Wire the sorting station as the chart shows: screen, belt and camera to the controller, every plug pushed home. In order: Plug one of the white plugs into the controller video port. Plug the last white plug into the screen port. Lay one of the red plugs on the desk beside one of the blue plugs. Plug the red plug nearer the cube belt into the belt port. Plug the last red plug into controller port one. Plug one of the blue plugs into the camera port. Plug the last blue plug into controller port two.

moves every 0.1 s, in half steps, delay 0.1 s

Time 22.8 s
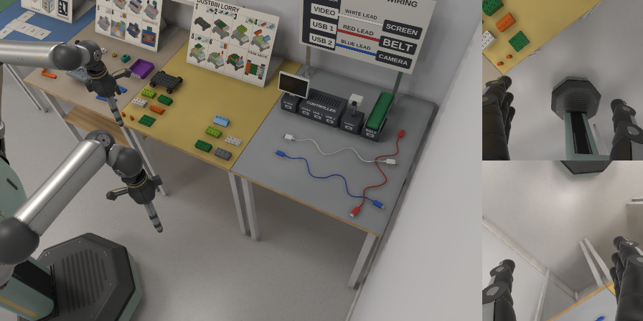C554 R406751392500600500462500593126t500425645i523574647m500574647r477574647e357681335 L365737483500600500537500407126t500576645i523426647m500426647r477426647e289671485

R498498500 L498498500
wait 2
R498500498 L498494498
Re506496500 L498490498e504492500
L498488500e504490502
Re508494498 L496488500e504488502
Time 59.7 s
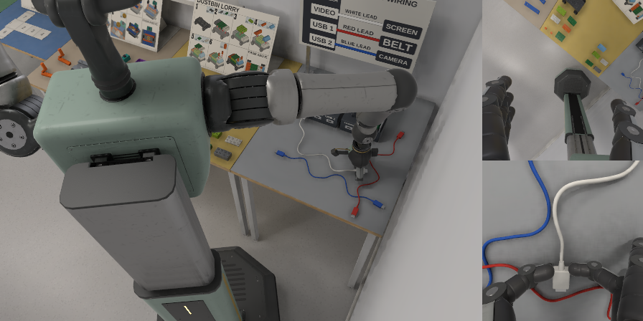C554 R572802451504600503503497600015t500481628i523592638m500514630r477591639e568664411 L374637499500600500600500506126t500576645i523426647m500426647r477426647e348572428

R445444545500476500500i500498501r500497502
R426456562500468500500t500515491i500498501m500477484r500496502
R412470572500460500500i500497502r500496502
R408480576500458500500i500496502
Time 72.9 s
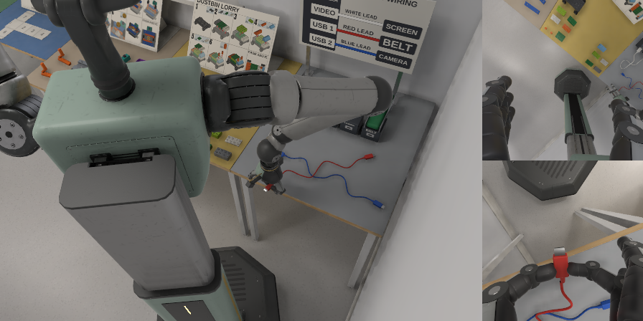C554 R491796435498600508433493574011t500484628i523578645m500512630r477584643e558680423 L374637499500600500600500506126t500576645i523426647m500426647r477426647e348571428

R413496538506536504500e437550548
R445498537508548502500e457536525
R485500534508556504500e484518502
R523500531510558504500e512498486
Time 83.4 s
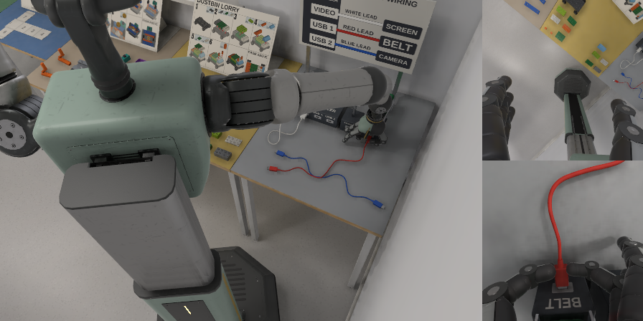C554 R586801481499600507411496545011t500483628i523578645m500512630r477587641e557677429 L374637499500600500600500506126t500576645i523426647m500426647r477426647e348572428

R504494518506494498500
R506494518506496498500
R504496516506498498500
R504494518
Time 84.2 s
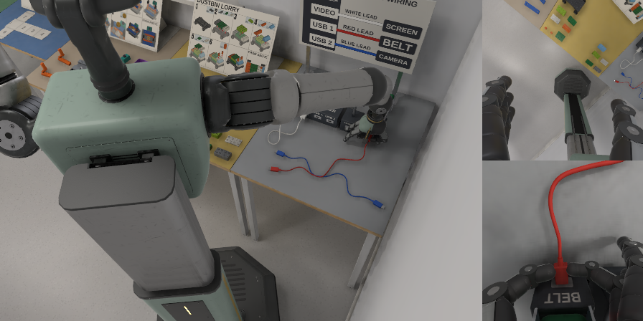C554 R587801483500599510409496542011t500483628i523578645m500512630r477587641e557677428 L374637499500600500600500506126t500576645i523426647m500426647r477426647e348572428

R490496492496498502500
R490498492
R490498492
R492496496
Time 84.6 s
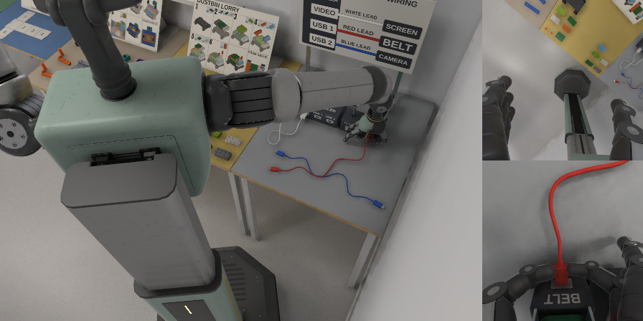C554 R587801483499600508409496541011t500483628i523578645m500511630r477587641e557676429 L374637500500600500600500506126t500576645i523426647m500426647r477426647e348572428

R494496500
hold
R496498500502500500500
hold
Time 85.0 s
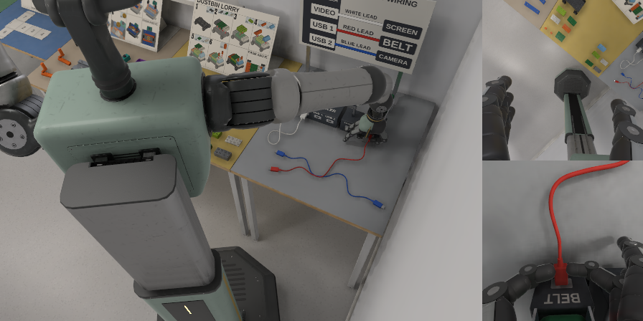C554 R587800483499600508409496542011t500483628i523578645m500511630r477587641e557677429 L374637499500600500600500506126t500576645i523426647m500426647r477426647e348571428

hold
R496496500t500511494m500482489r500501499
Rt500504498m500493497r500501500
R496494500t500499500m500499500
Rm500501500r500501499
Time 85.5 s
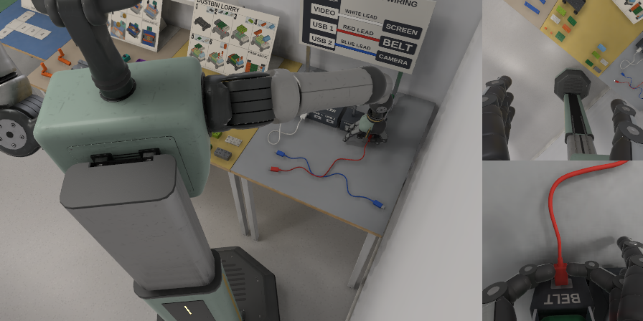C554 R587800483499600508409495542011t500482628i523578645m500512630r477586642e557677429 L374637499500600500600500506126t500576645i523426647m500426647r477426647e348572428

R498492498t500499500
R496490496m500501499e502488504
R494486490500498500500t500497499m500502499e508482496
R490480482500496500500t500493499i500508496m500509499r500506497
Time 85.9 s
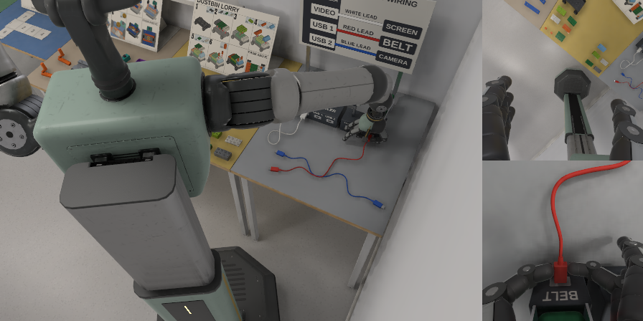C554 R587799483499600509409495541015t500480629i523578645m500513631r477586641e557675429 L374637499500600500600500506126t500576645i523426647m500426647r477426647e348571428

R483468468500488500500t500491500i500516491m500510500r500511493
R473458461500476500500t500495500i500517491r500512491
R447460457498460500500t500499501i500516490r500511492
R419470458498446500500i500511492r500507494
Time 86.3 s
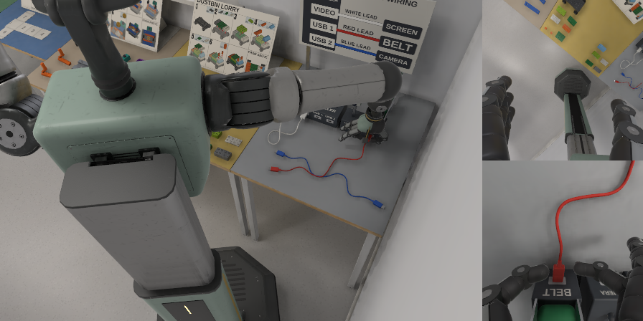C554 R583793477498600508405496532030t500474628i523590638m500522630r477595636e564667422 L374637499500600500600500506126t500576645i523426647m500426647r477426647e348571428

R403482464498440500500i500507494
R391492469498438500500r500503498
R389498475498438500500
R393498475498438500500i500503497
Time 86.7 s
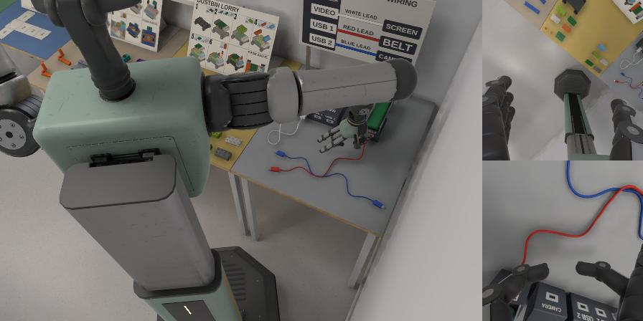C554 R563789470496600506401497489031t500475629i523600631m500523631r477602630e568660416 L374637499500600500600500506126t500576645i523426647m500426647r477426647e348571428

R397498475500440500500
R399498477500438500500r500501499
R407498478498438500500i500504497r500502498
R413498480498440500500e487510530
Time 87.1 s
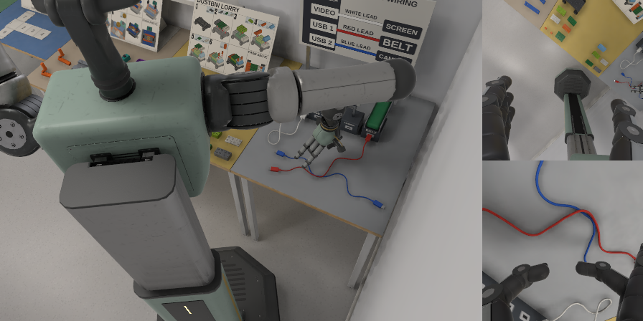C554 R541789465495600503417497445031t500475629i523600631m500523631r477601631e567661417 L374637499500600500600500506126t500576645i523426647m500426647r477426647e348571428

R415500478500440500500i500503498
R415504480500438498500
R415514478500440498500
R409522478500442500500i500499501
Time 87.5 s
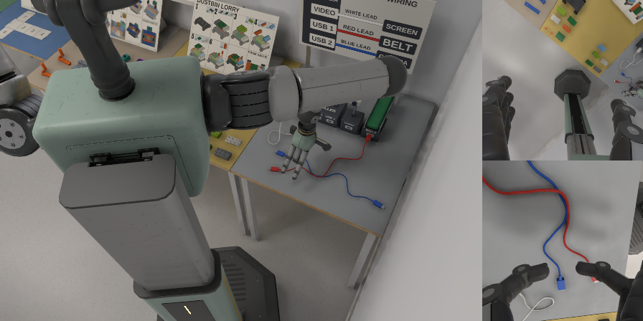C554 R522790460495600500451497413031t500475629i523604628m500523631r477601631e564665423 L374637499500600500600500506126t500576645i523426647m500426647r477426647e348571428

R419530480500454500500
R436534484500468498500
R458528487500482498500
R474518493500490500500
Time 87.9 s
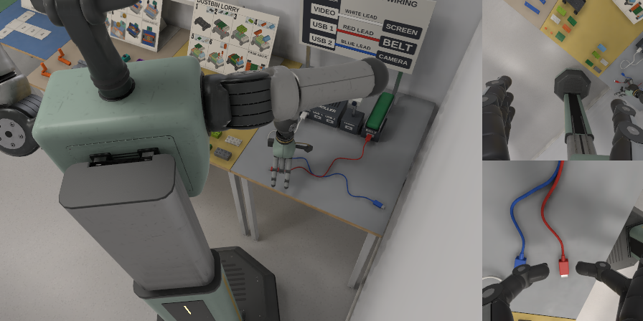C554 R505797457496600498484497401031t500475629i523602629m500523631r477601631e557673432 L374637499500600500600500506126t500576645i523426647m500426647r477426647e348571428

R488508496
hold
hold
R500498498
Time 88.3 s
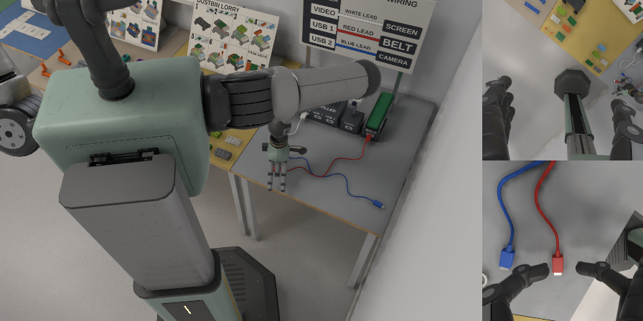C554 R502799456497600498489497401031t500475629i523602629m500523631r477601631e555676434 L374637499500600500600500506126t500576645i523426647m500426647r477426647e348571428

hold
R500504500e494502508
R498512502500502500500e492502512
R498520504
R498524506
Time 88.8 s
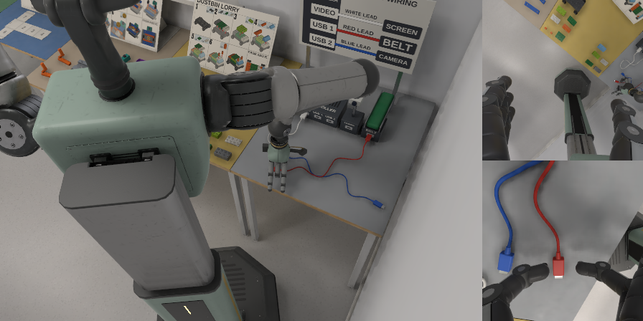C554 R502801456496600498488497401031t500475629i523602629m500523631r477601631e554676435 L374637499500600500600500506126t500576645i523426647m500426647r477426647e348571428

R498524502
R498520500
R498512498
R500506498
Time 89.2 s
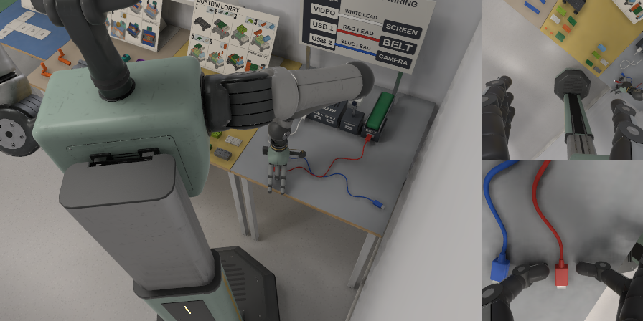C554 R502806457496600498488497401031t500475629i523602629m500523631r477601631e551679436 L374637499500600500600500506126t500576645i523426647m500426647r477426647e348571428

R498502498
R498502498
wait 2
R498500498500502500500t500502501m500497500r500502498
R496498498t500504501m500495500
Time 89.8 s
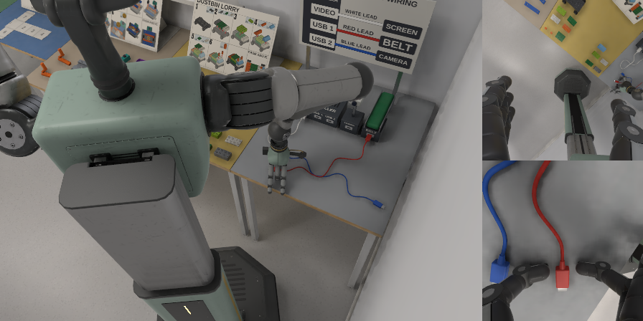C554 R502807457497600498488498401030t500475628i523602629m500523630r477601631e551679436 L374637499500600500600500506126t500576645i523426647m500426647r477426647e348571428

hold
Rt500504500m500495500
Rm500495500
Rt500503500m500495500
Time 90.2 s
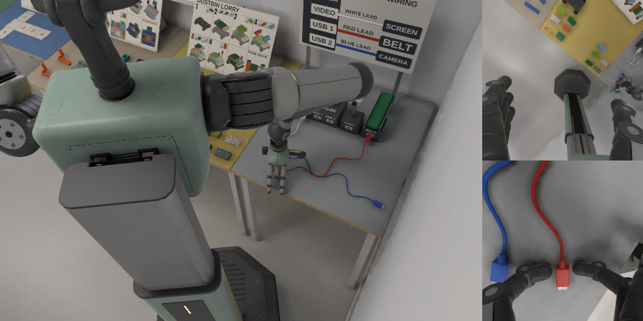C554 R502807458496600498487498401022t500479629i523602629m500519630r477600631e551679436 L374637499500600500600500506126t500576645i523426647m500426647r477426647e348571428

Rt500503500m500495500
Rt500503500m500495500
Rt500504500m500495500
Rt500502499m500496498r500502498
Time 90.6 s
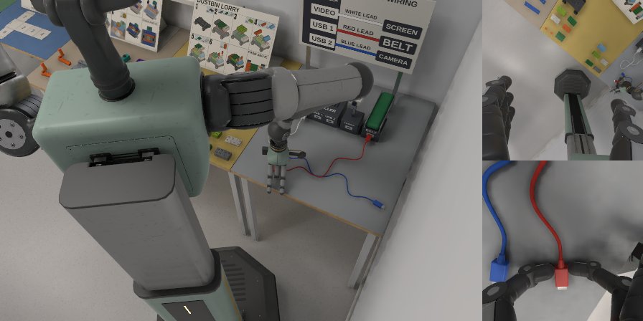C554 R502807457496600498487498401014t500482629i523602629m500513631r477600631e551679436 L374637499500600500600500506126t500576645i523426647m500426647r477426647e348571428

Rt500507496i500497502m500487492r500499501
Rt500512492i500494505m500479485r500496503
R498492498500502500500t500513492i500493505m500478484r500494505
R500480500t500515492i500494505m500477485r500493505
R502462504500506500500i500494505r500494505
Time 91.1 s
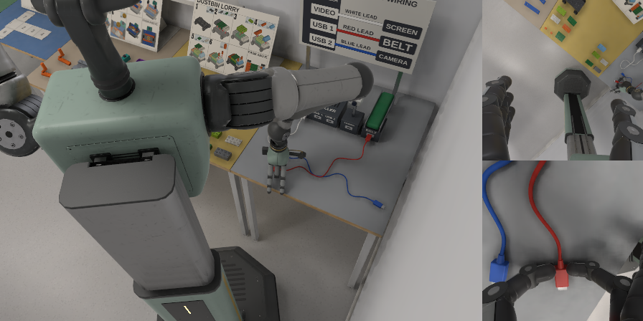C554 R501806457496600498486497401011t500483628i523598633m500512630r477597634e551679436 L374637499500600500600500506126t500576645i523426647m500426647r477426647e348571428

R506448508500512500500i500493504r500494504
R514442518500528500500i500493505m500477484r500494504
R523446527500542500500
R529458535498552500500i500493504r500495503
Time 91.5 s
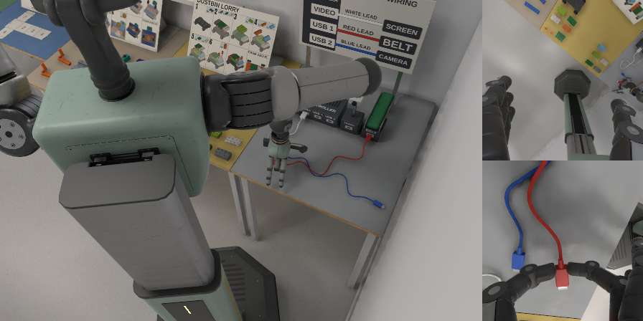C554 R503796460496600499475498403011t500483628i523590639m500512631r477590639e555674434 L374637499500600500600500506126t500576645i523426647m500426647r477426647e348571428

R531474539498558500500i500495503
R533482541500560500500
R535486541500560498500i500497502r500497501
R535488543498560500500
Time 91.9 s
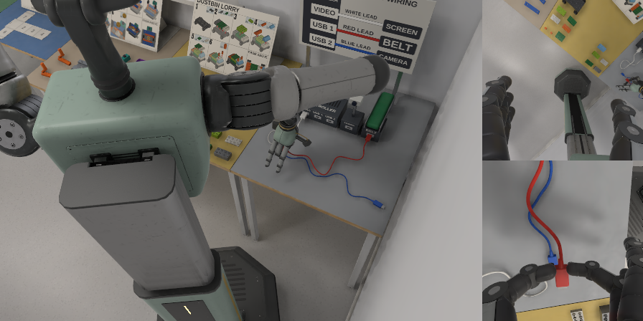C554 R510790468495600500437497422011t500483628i523584642m500512631r477585642e558670431 L374637499500600500600500506126t500576645i523426647m500426647r477426647e348571428

R535492543500560500500
R537494543500558500500i500500499m500476483r500496502e496496510
R535496543500558500500
R535496545500560500500i500500499r500495502
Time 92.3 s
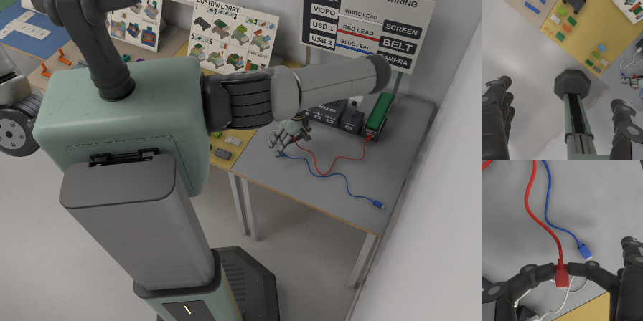C554 R519788478495600501409496458011t500483628i523582644m500512631r477582643e559669431 L374637499500600500600500506126t500576645i523426647m500426647r477426647e348571428

R535498541500560500500i500497501
R533500541500560500500i500495502
R533504541500560498500
R535516545500558498500
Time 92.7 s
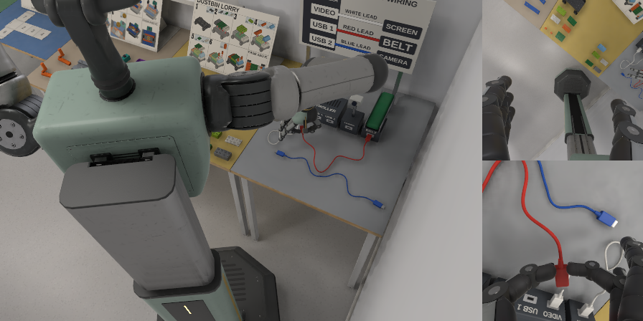C554 R527788488495600503400495504011t500483628i523580644m500512631r477577645e557670433 L374637499500600500600500506126t500576645i523426647m500426647r477426647e348571428

R535528549502556500500
R531540545502540500500
R525546537502522498500
R515536524502508498500
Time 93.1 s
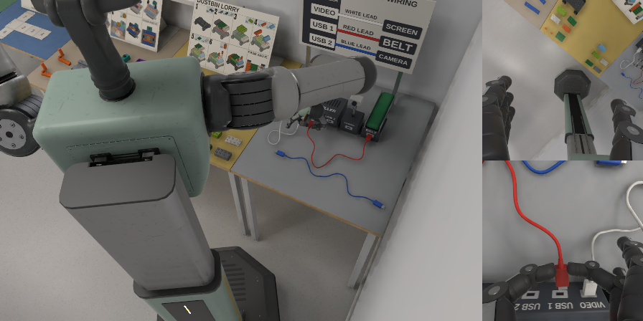C554 R535794499497600504409495542011t500483628i523578645m500512631r477577645e551676438 L374637499500600500600500506126t500576645i523426647m500426647r477426647e348571428

R506524512
R502508504500500500500
R500500500
hold
